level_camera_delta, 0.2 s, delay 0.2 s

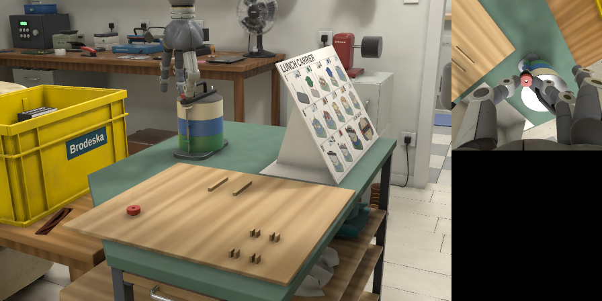R -107 234 1265, -1 100 0, -38 0 93, 21, tips 0 -24 175, 30 96 176, 0 20 178, -30 96 176. Base. Camera 415, -1 30 95, 100 2 0

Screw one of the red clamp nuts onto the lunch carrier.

R499498499500406499508t500496500i500501500m500504500r500501500 B500500500
